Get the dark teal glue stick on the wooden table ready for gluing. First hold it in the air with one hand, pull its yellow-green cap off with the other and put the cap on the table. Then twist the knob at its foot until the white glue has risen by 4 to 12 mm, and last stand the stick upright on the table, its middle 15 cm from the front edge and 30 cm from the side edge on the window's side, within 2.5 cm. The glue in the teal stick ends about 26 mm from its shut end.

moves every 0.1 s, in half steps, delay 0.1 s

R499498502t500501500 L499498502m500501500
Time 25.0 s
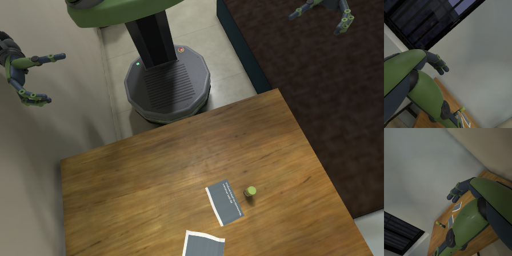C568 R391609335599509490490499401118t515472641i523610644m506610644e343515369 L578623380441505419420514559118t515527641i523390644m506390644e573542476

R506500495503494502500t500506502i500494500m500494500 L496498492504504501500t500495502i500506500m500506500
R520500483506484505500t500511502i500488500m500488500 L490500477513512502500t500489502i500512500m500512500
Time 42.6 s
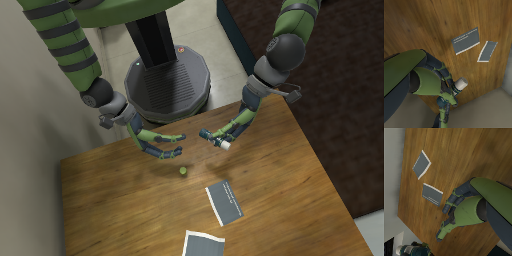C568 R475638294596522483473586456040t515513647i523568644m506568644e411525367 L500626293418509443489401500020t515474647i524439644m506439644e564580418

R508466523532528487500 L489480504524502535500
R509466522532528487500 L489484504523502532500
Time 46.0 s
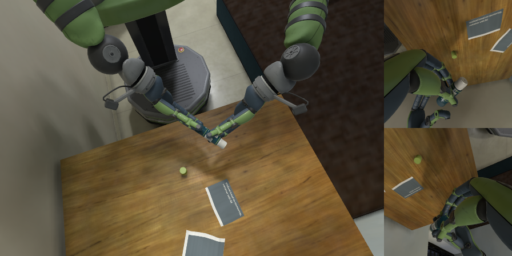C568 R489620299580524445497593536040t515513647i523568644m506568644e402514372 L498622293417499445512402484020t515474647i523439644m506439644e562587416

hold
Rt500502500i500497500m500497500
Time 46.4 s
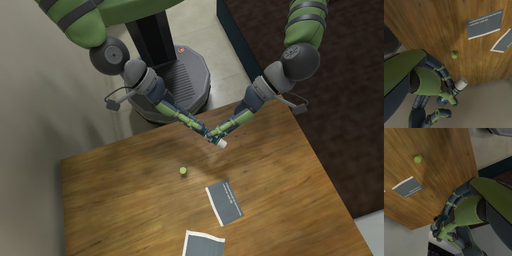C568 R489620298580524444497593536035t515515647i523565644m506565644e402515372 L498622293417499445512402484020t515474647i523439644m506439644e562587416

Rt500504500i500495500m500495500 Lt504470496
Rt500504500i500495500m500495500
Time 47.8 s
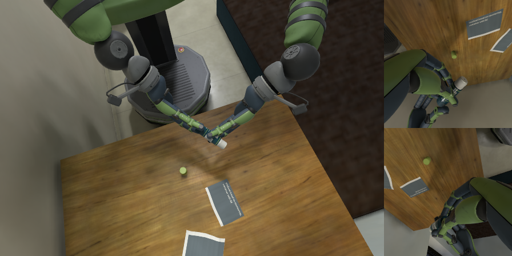C568 R489620299580524445482597516021t515521647i523558644m506557644e402514372 L499622293417499445512402485020t516474647i523439644m506439645e562587416

R496500502412474561500t501511500i499493497
R499498502400470567500t501512500i499492497m500496498
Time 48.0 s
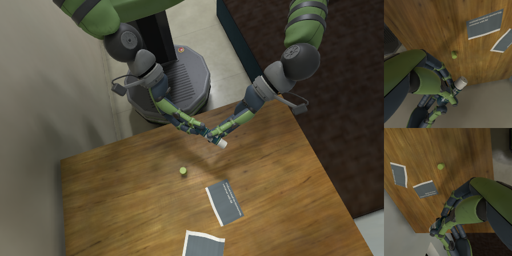C568 R489621298580525445464593491021t515521647i523558644m506557644e400515370 L498623293417499445511402484020t516474647i523439644m506438645e562587416

R500496503396470569500e582520524
R500496503396470569500
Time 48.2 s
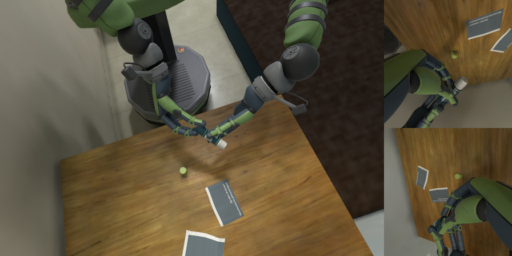C568 R489621298580524445449576460021t515522647i523558644m506557644e406517372 L498622293417499445511402485020t516474647i523439644m506439645e562587416

R499498504397470570500
R499498502396470572500
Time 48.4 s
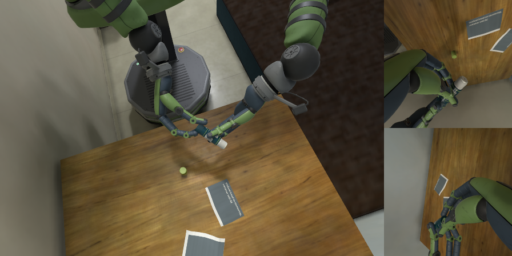C568 R489621299580525445441547435021t515522647i523558644m506557644e415519375 L499622293417499445512402485020t516474647i523439644m506439645e562587416

R497500500394470571500
R497498500394470571500e612580534
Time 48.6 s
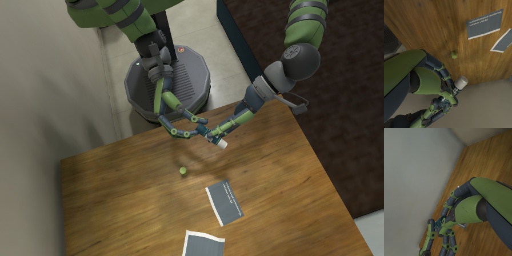C568 R489621299580525445440521422021t515522647i523558644m506557644e419521376 L499622293417499445512402484020t516474647i523439644m506439645e562587416

R498498503396470569500
R498498503396470569500 L496498502
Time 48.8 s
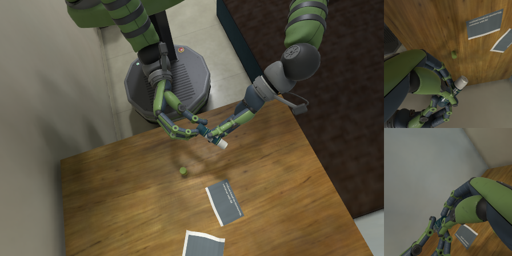C568 R489621299580525445451473417021t515522647i523558644m506557644e433531381 L498622293417499445512402484020t516474647i523439644m506439645e562587416

R497498500396470569500
R497498500396468569500e578612526
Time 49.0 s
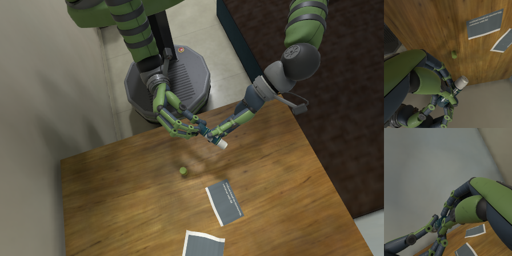C568 R489621299579525445463448423021t515522647i523558644m506557644e437535382 L499622294417499445512402484020t516474647i523439644m506439645e562587416

R497498500398468569500
R498498503424476551500
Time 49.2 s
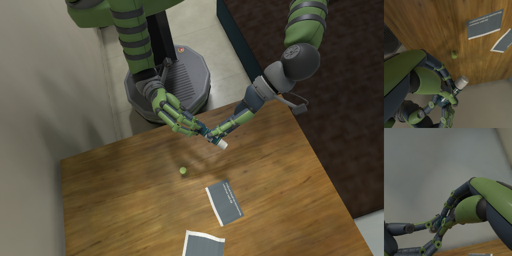C568 R489621299580525445490415448021t515522647i523558644m506557644e447549386 L498622293417499445512402484020t516474647i523439644m506439645e562587416

R499498502458488526500 Lt501470497i497522491m499512495
hold
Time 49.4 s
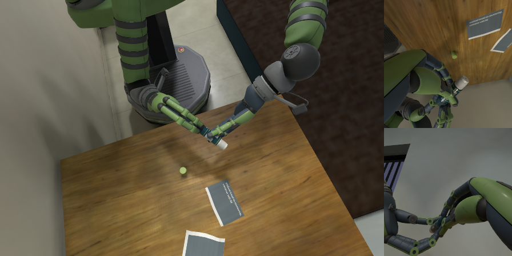C568 R489621299580525445503407463021t515522647i523558644m506557644e450554387 L498622294417499445512402484020t516474647i523439644m506439645e562587416

hold
hold
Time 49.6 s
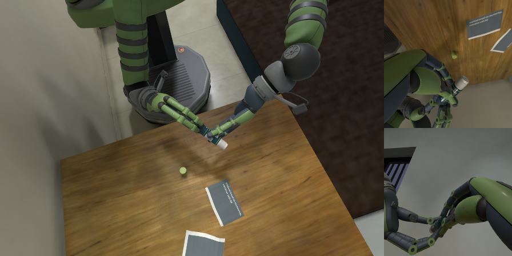C568 R489621299580524444503407464021t515522647i523558644m506557644e450554387 L499622294417499445512402484020t515474647i523439644m506439645e562587416

Rt501507500i499496499m500498499
Rt500501500i500499500m500499500
Rt500499500i500501500m500501500
Rt500499500i500501500m500502500
Rt500498501i500502500m500503500
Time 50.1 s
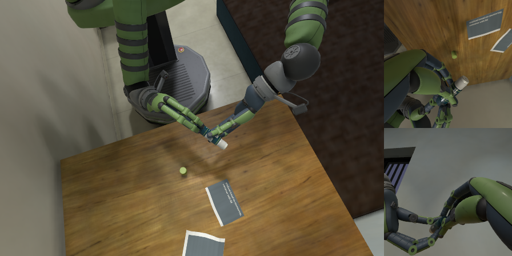C568 R489621299580524444503407464024t515520647i523559644m506558644e450555387 L499622293417499445512402484020t515474647i523439644m506439645e562587416

Rt500498500i500503500m500503500
hold
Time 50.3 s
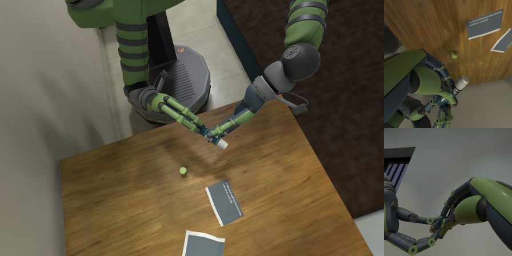C568 R489621299580524445503407464027t514518647i523560644m506560644e450555387 L498622293417499445512402484020t515474647i523439644m506439645e562587416

Rt501499500
R496498502512504491500t501497500i500504500m500505500
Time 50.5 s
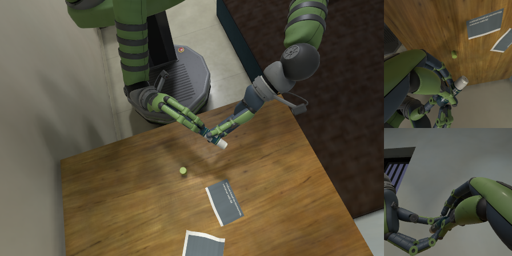C568 R489621299580524445503407464029t514517647i523562644m506561644e450555387 L498622293417499445512402484020t515474647i523439644m506439645e562587416

R496498502544514468500t500497500e477456490
R496496502578524446500t500498500
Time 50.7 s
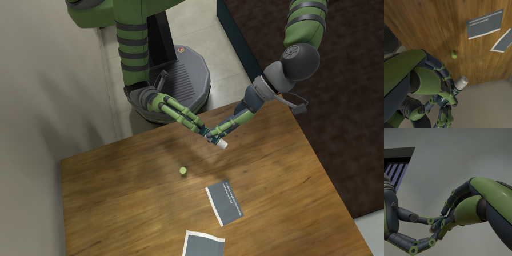C568 R489621299580524445502407463031t515517647i523563644m506562644e450554386 L498622293417499445512402484020t515474647i524439644m506439645e562587416

R497496500596530432500t500501500
R499496502603530430500t500501500e425396474
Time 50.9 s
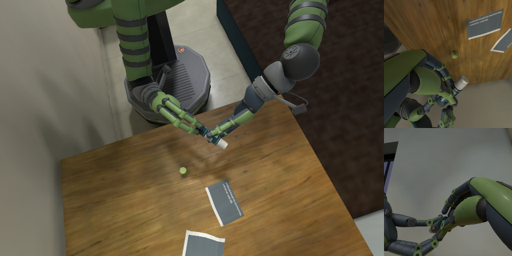C568 R489621299580524444481423440036t515515647i523566644m506566644e443544384 L498622293417499445512402484020t515474647i524439644m506439645e562587416

R499496502603530430500
R499494504604530428500
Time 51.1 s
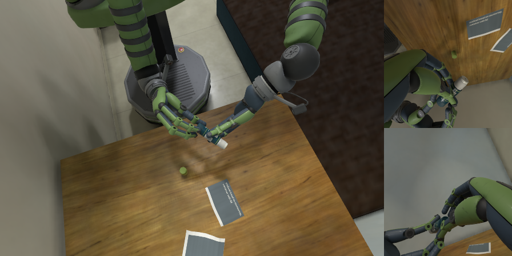C568 R489621298580524444460451422035t515516647i523566644m506566644e437535382 L498622293417499445512402484020t515474647i524439644m506439645e562587416

R498496503603530430500
R499496502603530430500
